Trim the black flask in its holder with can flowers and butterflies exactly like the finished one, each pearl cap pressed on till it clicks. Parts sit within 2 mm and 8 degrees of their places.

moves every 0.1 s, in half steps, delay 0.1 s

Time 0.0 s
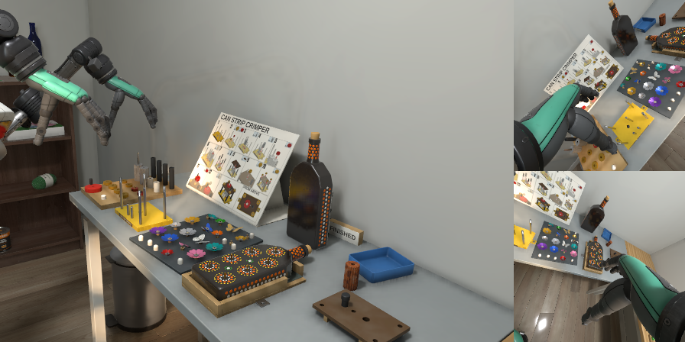C518 R415558461499600501596501529096t515488623i521606624m504606625r487607622l472604602e357549386 L418571559499600500405499470096t515512623i521394624m504394625r487393622l472396602e336565595

hold
B502500500
B507501500
B514503500
L504502503 B520504500
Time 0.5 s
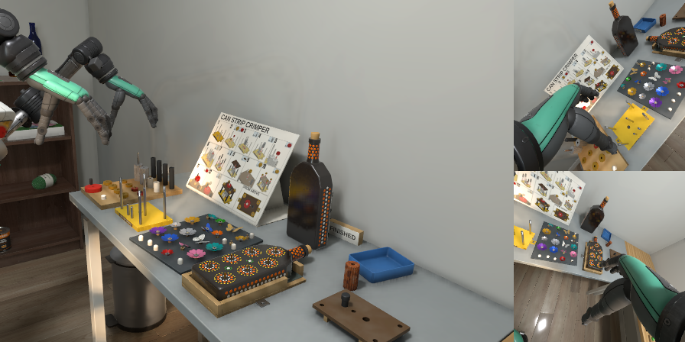C518 R416558461500600501596500529096t515488623i521606624m504606625r487607622l472604602e358549387 L419571559500600500405500470096t515512623i521394624m504394625r487393622l472396602e337565596

B526504500
R503500501 B530505500
B534506500
B536506499
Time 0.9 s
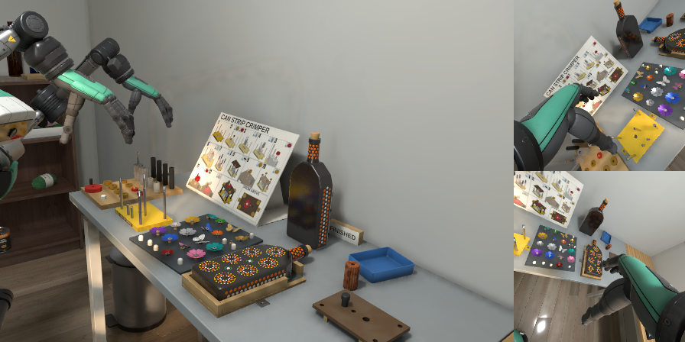C518 R427558467499600501596500529096t515488623i521606624m504606625r487607622l472604602e367549392 L430571565499600500405499470096t515512623i521394624m504394625r487393622l472396602e346565601

B536506499
B535506500
B533506500
B530506500
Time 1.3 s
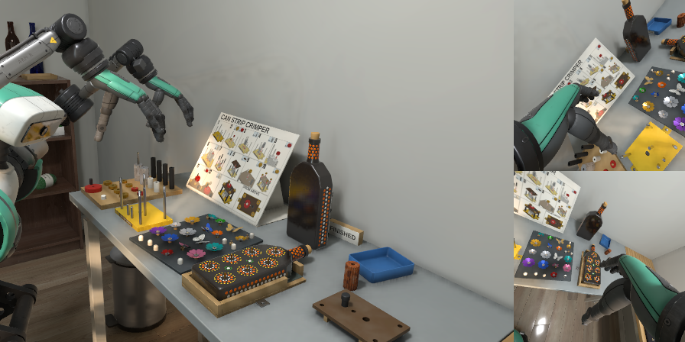C518 R441558474499600501596501529096t515488623i521606624m504606625r487607622l472604602e381549398 L444571572499600500405499470096t515512623i521394624m504394625r487393622l472396602e360565608

B525505500
B519503500
B513502500
hold
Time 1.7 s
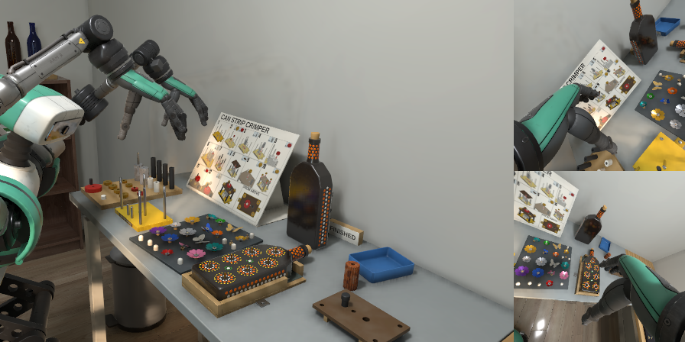C518 R450558479499600500596501529096t515488623i521606624m504606625r487607622l472604602e391549404 L453571577499600500405499470096t515512623i521394624m504394625r487393622l472396602e370565613

hold
hold
hold
hold
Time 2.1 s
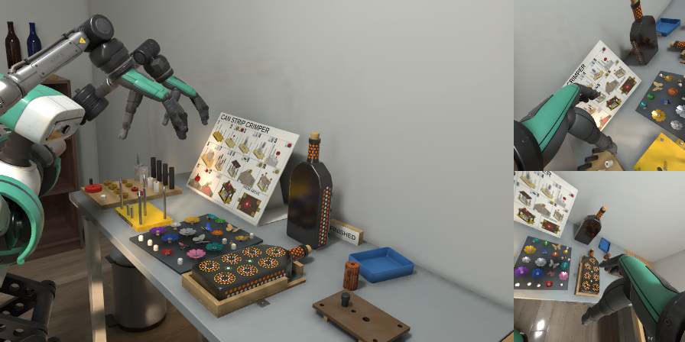C518 R450558478499600501596500529096t515488623i521606624m504606625r487607622l472604602e392549404 L453571577500600500404499470096t515512623i521394624m504394625r487393622l472396602e371565613

hold
hold
hold
hold
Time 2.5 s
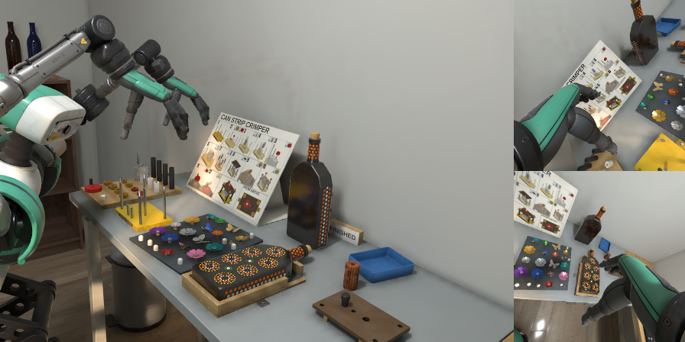C518 R450558479499600501596501529096t515488623i521606624m504606625r487607622l472604602e392549404 L454571577499600500405499470096t515512623i521394624m504394625r487393622l472396602e371565613

Ri499500500m500496500
Ri497500500m500476497r500484501l500495502
Ri496500500m501450480r500456492l502471507
Ri495500500m502446456r502439465l506443491
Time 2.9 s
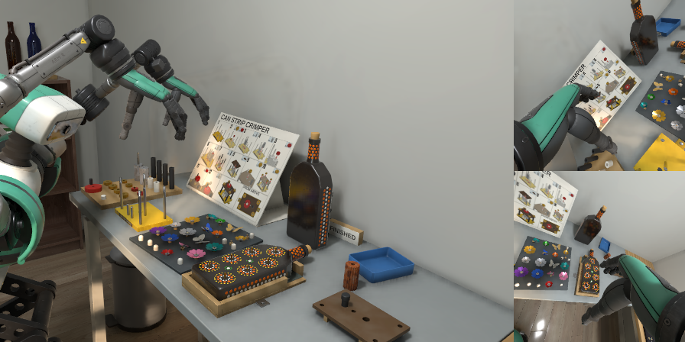C518 R450558479499600501596501529094t515488623i519606624m504589624r487595623l472600604e392549404 L454571577499600500405499470096t515512623i521394624m504394625r487393622l472396602e371565613

Rm502468457r503454448l507443463
Rm501489475l504469455
Rr501497482l500493469
Rm500499495l500500490
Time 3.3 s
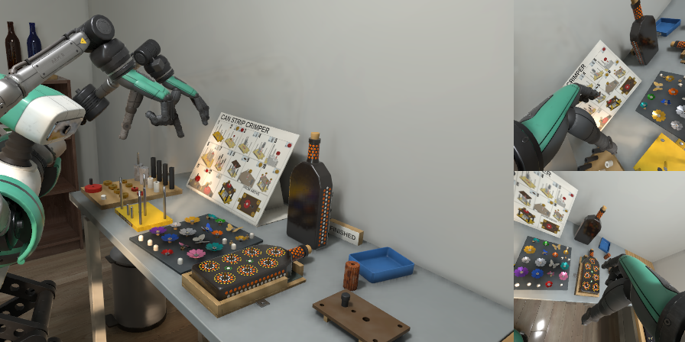C518 R450558479499600501596500529072t515488623i515605624m506544578r490539571l478538567e392549404 L454571577499600500405499470096t515512623i521394624m504394625r487393622l472396602e371565613

Rr500501496l501501495
Rr500501496
R505500497502504499500l500500498
R522504495508512494500l500500499
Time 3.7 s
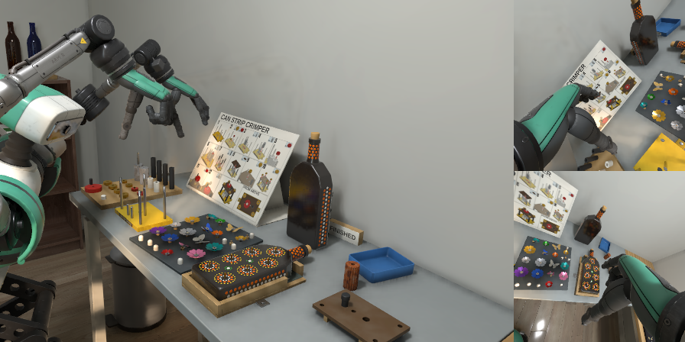C518 R450558478499600501596500529072t515488623i515605624m506544574r490540567l479539560e392549404 L454571577499600500405499470096t515512623i521394624m504394625r487393622l472396602e371565613

R546510489518524486500l500500501
R570516479527536479500l501500500e488518477
R585520473537542472500e482524471
R592522472544542468500e484530465
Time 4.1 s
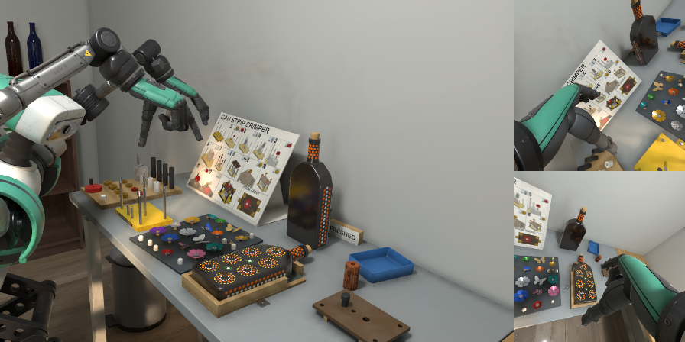C518 R460560477509599511599489512072t515488623i515605624m506544574r490540566l479539560e391551402 L454571577499600500405499470096t515512623i521394624m504394625r487393622l472396602e371565613

R587524477550536467500e486536465
R574526486554526469500e486540465
R553530497554514474500e489540467
R532528510550504478500e491538471
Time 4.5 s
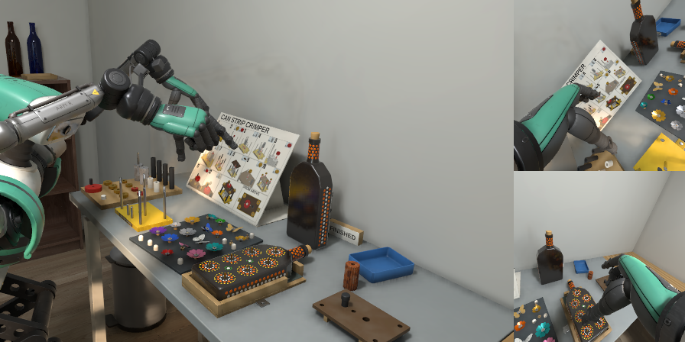C518 R480566473538582542592469477072t515488623i515605624m506544574r490540566l479539559e388559395 L454571577499600500405499470096t515512623i521394624m504394625r487393622l472396602e371565613

R514526518542498485500e495532478
R504522520531494490500e499526485
R499514516520494496500e499516489
Re500508496
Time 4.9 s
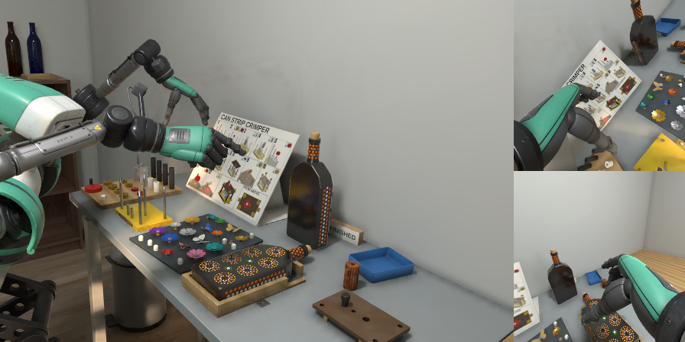C518 R483570478544563563590467470072t515488623i515605624m506544574r490540566l479539559e387565390 L454571577499600500405499470096t515512623i521394624m504394625r487393622l472396602e371565613

R498500501502500499500
hold
hold
hold
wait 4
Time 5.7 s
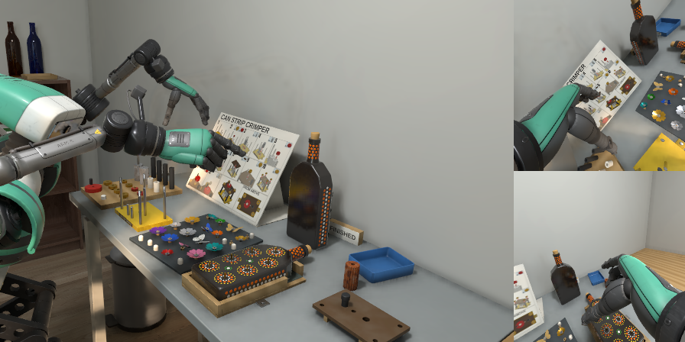C518 R483571478544562565590468470072t515488623i515605624m506544574r490540566l479539559e387566389 L454571577499600500405499470096t515512623i521394624m504394625r487393622l472396602e371565613

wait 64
R496508475509496495500t500502501i500492502e491546475
R491520453515492490500t500507502i500487502e470572459
R494528449522492486500t500512501i500484501e456570464
R499528455528498485500t500512501i500488500
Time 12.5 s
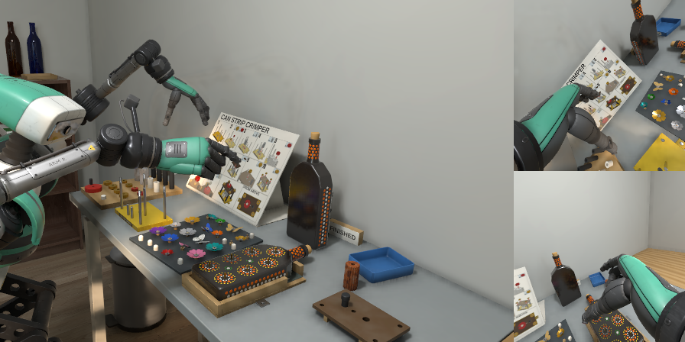C518 R482573472545554571589465470062t515492624i515595626m506544574r490540566l479539559e384574385 L454571577499600500404499470096t515512623i521394624m504394625r487393622l472396602e371565614

R514528479531506490500t500509500i500496500
R528522506532512497500t500507500i500496500
R545514533530518500500t500507500
R553504553527524504500t501507500i501488499m500500499r500500499
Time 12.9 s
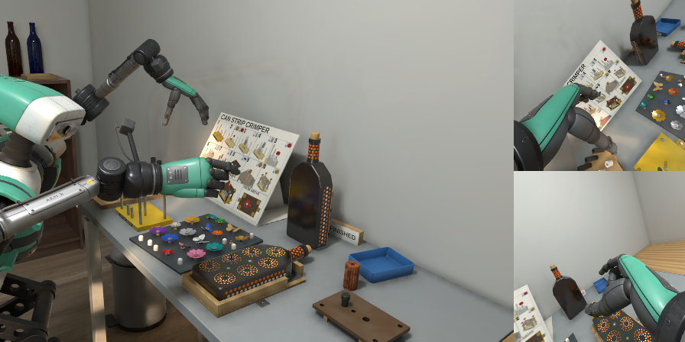C518 R486577470551535579585468459045t515505625i515586626m506544574r490540566l479539559e383586381 L453571577499600500405499470096t515512623i521394624m504394625r487393622l472396602e371566613

R553496562523528506500t500498500i500499500m500500501r499500500e672622561
R551496563520528508500t500501499m500500501e658610591
R548492570515526508500e642580615
R551492575514528509500i500502500e625552631
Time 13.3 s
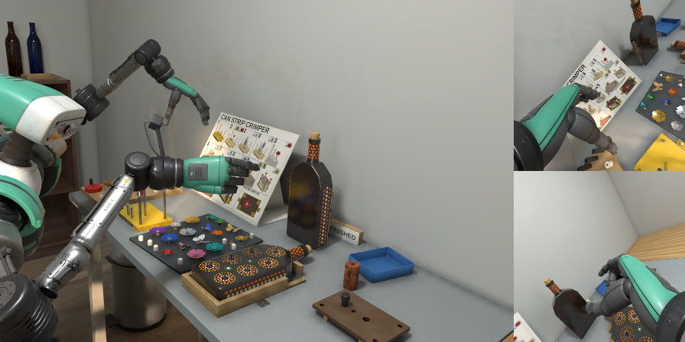C518 R498576483564525573577479439040t515508625i515583625m506544575r490540566l479539559e415608392 L454571577499600500404499470096t515512623i521394624m504394625r487393622l472396602e371565613

R553490583512528510500r501500500e608524640
R555488587510528511500e586500642
R552486586510528511500e566484639
R552486586509530509500e551474636
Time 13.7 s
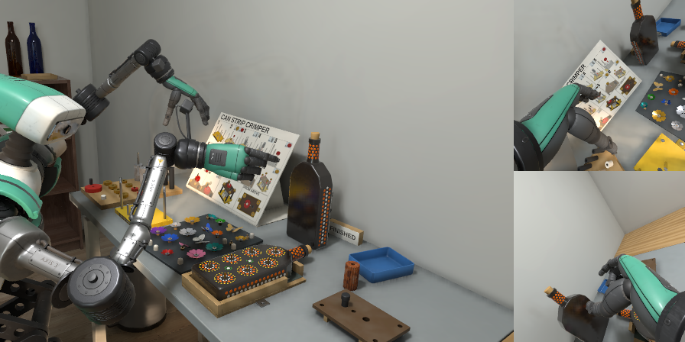C518 R510574501576525561564490424040t515509624i515584625m506544575r490540566l479539559e438615420 L454571577499600500405499470096t515512623i521394624m504394625r487393622l472396602e371565613

R553488583508528507500e536466633
R552490581508526507500e521462627
R545488573505524506500e508458613
R535492558505520506500
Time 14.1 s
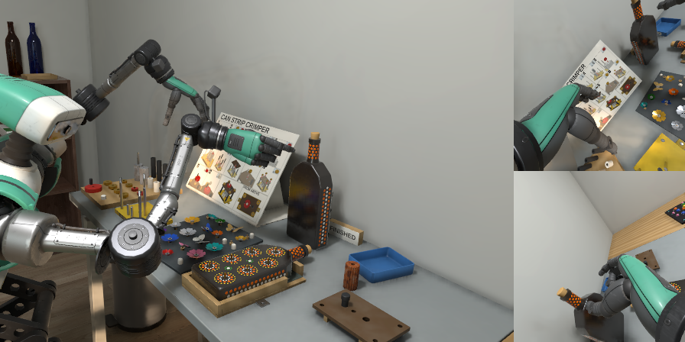C518 R521571518585526546548497412040t515509624i515584625m506544575r491540566l479539559e446608448 L454571577499600500405499470096t515512623i521394624m504394625r487393622l472396602e371565613

R524494537505512504500
R514498513501506502500
R504500500
hold
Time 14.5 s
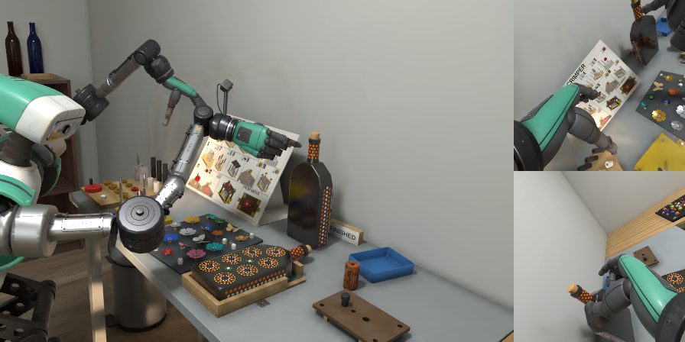C518 R525570524588527539540500409040t515509624i515584625m506544575r491540566l479539559e446602462 L454571577499600500405499470096t515512623i521394624m504394625r487393622l472396602e371565613

hold
R523506513t500501500
R544514524t500508500i500492500m500500499r500500499
R554518530t500502500i500498500r499500500
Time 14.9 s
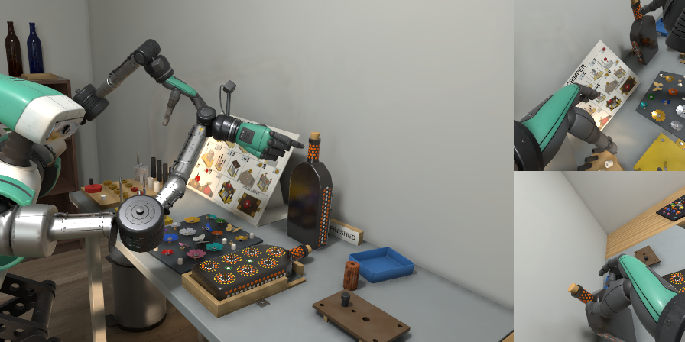C518 R529571526588527539540500409039t515510624i515584625m506544575r491540566l479539559e446602463 L454571577499600500405499470096t515512623i521394624m504394625r487393622l472396602e371565613

R552516529t500506500i500494500
R543512527t500499500i500501500
R535510520
R525508514t500498500
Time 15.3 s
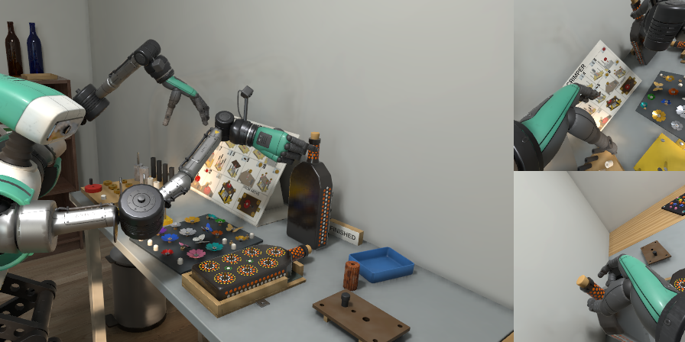C518 R539574532588527539540500409032t515514624i515579626m506544574r490540566l479539559e444600472 L454571577499600500405499470096t515512623i521394624m504394625r487393622l472396602e371565613

R514504509
R505500504
hold
hold
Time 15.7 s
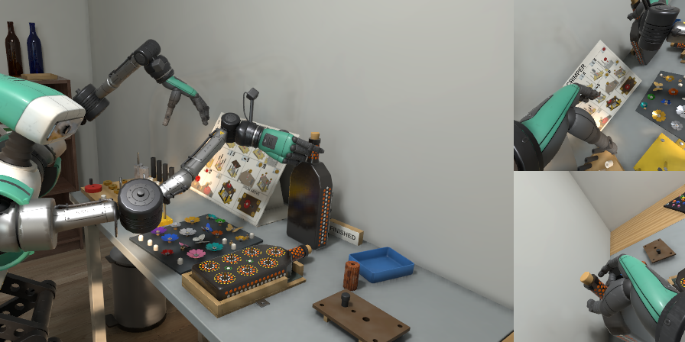C518 R542575533588527539541500409034t515513624i515580626m506544574r490540566l479539559e442598476 L454571577499600500405499470096t515512623i521394624m504394625r487393622l472396602e371565613

Rt500503500i500497500
Rt500505500i500495500
Rt500505500i500495500
Rt500504500i500495500
Rt500504500i500495500m500500501
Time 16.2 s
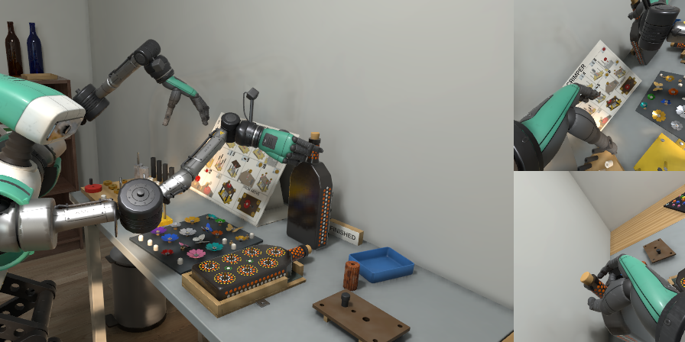C518 R542575533588527539541500409027t515518624i515576626m506544574r490540566l479539559e442598476 L454571577499600500405499470096t515512623i521394624m504394625r487393622l472396602e371565613

Ri500495500
Rt500503500i500495500
Rt500504500i500494500
Ri500494500
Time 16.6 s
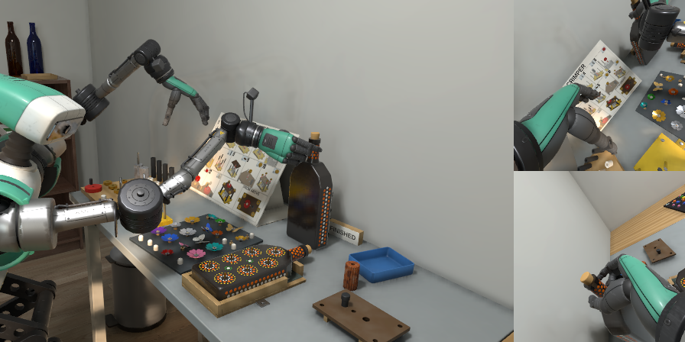C518 R542575533588527539541500409020t515521624i515570626m506544574r490540566l479539559e442598476 L454571577499600500405499470096t515512623i521394624m504394625r487393622l472396602e371565613

Rt500504500i500499499
Rt500504500i500500499
hold
Rt500504500i499500500
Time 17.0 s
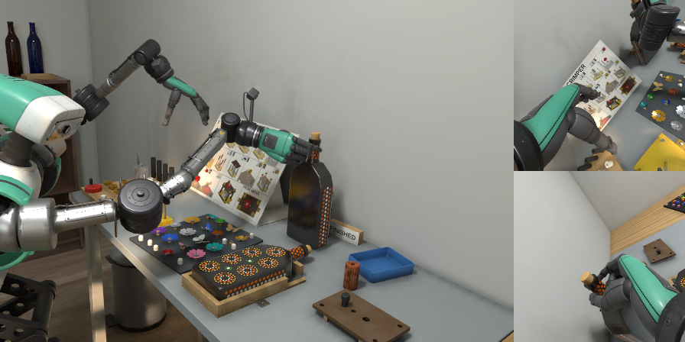C518 R542575533588527539541500409016t516526624i515570625m506544575r490540566l479539559e443598476 L454571577499600500404499470096t515512623i521394624m504394625r487393622l472396602e371565613

Rt500504500
Rt499504500
Rt500508498i501489498m500500498r500500499l500500499
Rt501517494i503478493m500500497r500500497l500500498
Rt503525490i505470489m500500497l501500497
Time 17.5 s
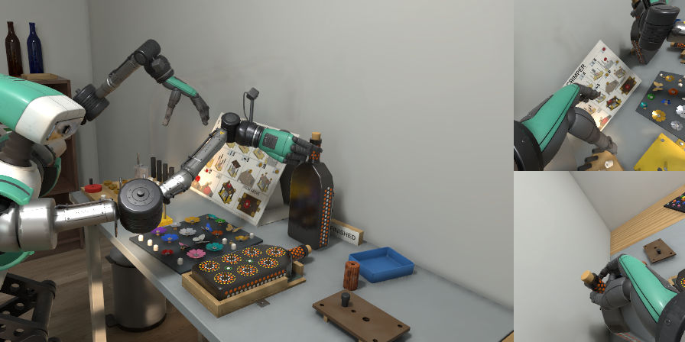C518 R542575533588527539541500409013t515529624i515571626m506544574r490540566l479539559e442598476 L454571577499600500405499470096t515512623i521394624m504394625r487393622l472396602e371565613

Rm500500497r500500497
Rt503526490m500500497r500500497l501501497
Rt502526490i503472490m500500497
Rm500500497r500500497l500500498
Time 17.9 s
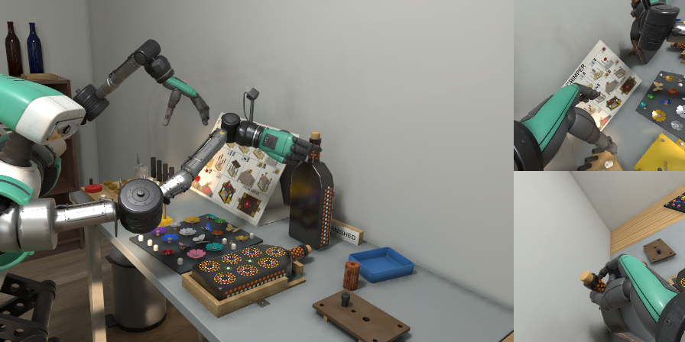C518 R542575533588527539541500409012t516530624i517569625m506544570r490540562l479539556e442598476 L454571577499600500405499470096t515512623i521394624m504394625r487393622l472396602e371565613

Rm500500497r500501497l500500498
hold
Rm500500497r500501498l500501498
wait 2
R497498499m500501498r500501499l500501499
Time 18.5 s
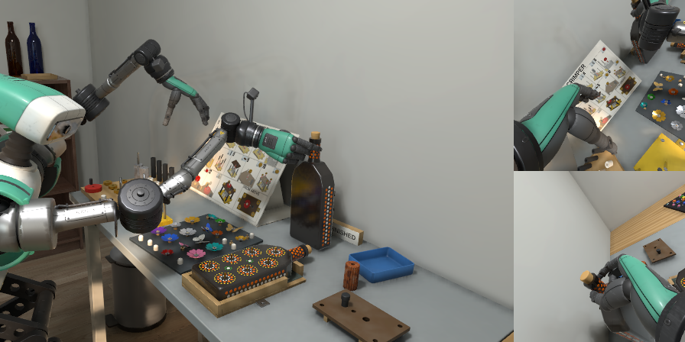C518 R542575533588527539541500409012t516530624i517569625m506544565r490541558l478540552e442598476 L454571577499600500405499470096t515512623i521394624m504394625r487393622l472396602e371565613

hold
hold
Rr500501499
R498494501 L501500506499500498500
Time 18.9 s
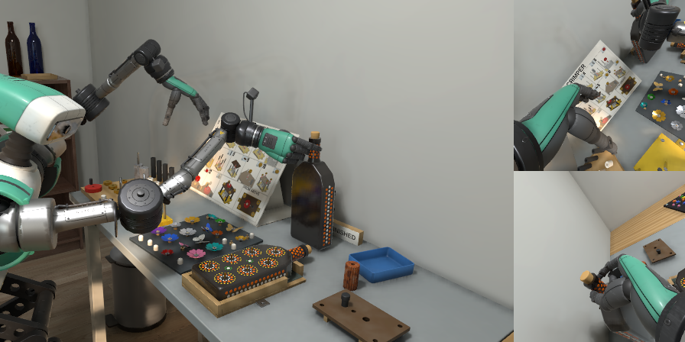C518 R542575533588527539541500409012t516530624i517569625m506545563r490542557l478541551e443598476 L454571577499600500405499470096t515512623i521394624m504394625r487393622l472396602e371565613

R498490501 L506500515498500496500
R498484501500496500500 L510498528495500494500
R497478499500492500500 L514496540490500489500
R497476495501486497500t505526490r499501500e510498472 L518496547489498488500
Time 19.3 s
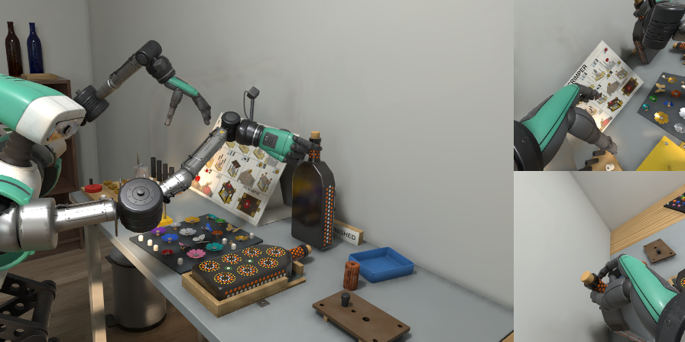C518 R542574533588527540541500409012t515530624i517569625m506545563r490542556l478541551e442597476 L455571580502600498405501470096t515512623i521394624m504394625r487393622l472396602e370567615

R497482495501480497500e513506459 L519496549491498487500
R499490494500474500500 L520498551491500487500
R501494493500468500500 L521498552488500486500
R501492493499462498500 L521498552488500486500
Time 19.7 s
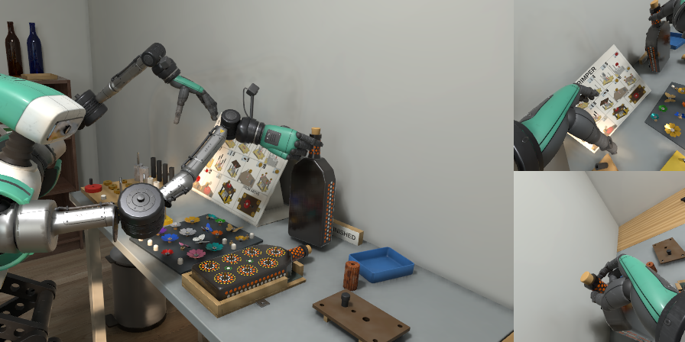C518 R542572533581527551553500415012t515530624i517569625m506545563r490543556l478541551e445599469 L460571590511599490405507469096t515512623i521394624m504394625r487393622l472396602e367571619

R503492492499462498500 L520496551490498485500
R503492492502462499500 L519498549490498485500
R502494495502462499500t506526490 L520498551490498485500
R502494495499462498500e504506460 L518498547489500488500
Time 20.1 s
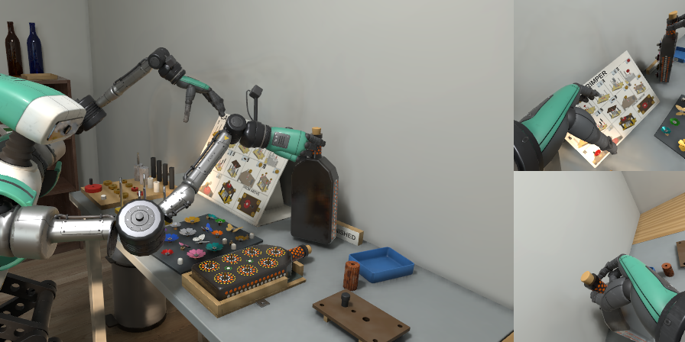C518 R542572533564527572574501433012t515530624i517569625m506545563r490543556l478541551e446603459 L466571601521596482406514468096t515512623i521394624m504394625r487393622l472396602e365576622

R502496495499462498500 L513498538493500490500e494508505
R502494495500462500500 L508498523495500494500
R502492495502462499500
R503494494502462499500
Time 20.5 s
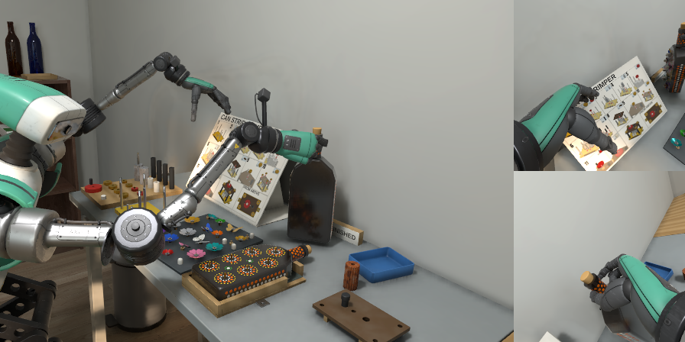C518 R543572533542528586590500456012t516530624i517569625m506545563r490543556l478541551e447604452 L470570609527593476407519467096t515512623i521394624m504394625r487393622l472396602e364578623

R504496495500462500500 L497500499
R504494498500462500500
R502494499500464500500
R500494500501472497500
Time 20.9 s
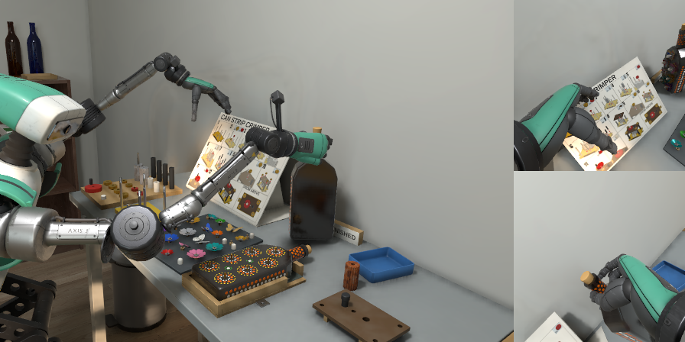C518 R543572532517527595598501482012t516530624i517569625m506545563r490543556l478541551e447602453 L470571609527593476408519467096t515512623i521394624m504394625r487393622l472396602e364578623

R496494502501484497500 L497496499
R496494500
hold
hold
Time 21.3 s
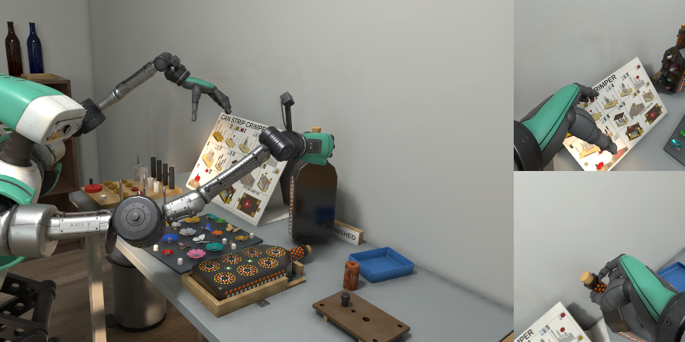C518 R543572532504527596600500495012t516530624i517569625m506545563r490543556l478541551e447598456 L470571609527593476408519467096t515512623i521394624m504394625r487393622l472396602e364578623

hold
hold
R496494497t506526490 L495496498
hold
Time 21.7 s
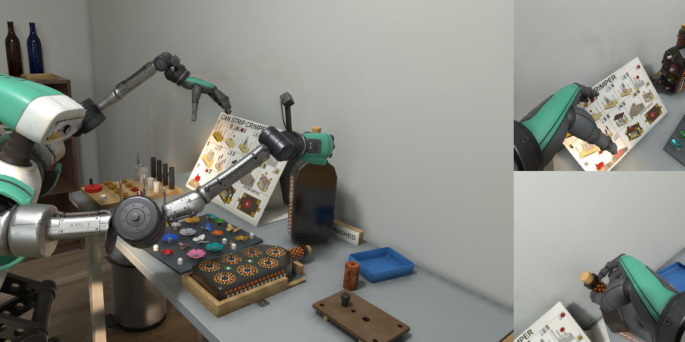C518 R543572532505527596600500495012t516530624i517569625m506545563r490543556l478541551e447598456 L470570609527593476408519467096t515512623i521394624m504394625r487393622l472396602e364578623

hold
hold
R495494498500516500500
R492494497500532500500
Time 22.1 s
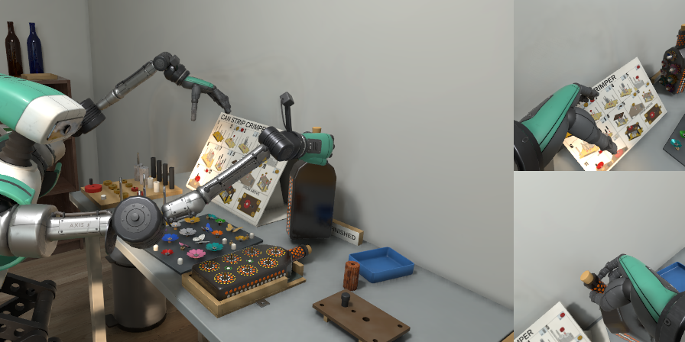C518 R543572532505527596600500495013t517530624i517569625m506545563r490543556l478541551e447598456 L470570609527593476408519467096t515512623i521394624m504394625r487393622l472396602e364578623

R488494499501538497500
R489492501502536499500e501508477
R490492503502536499500
R492492502500538500500
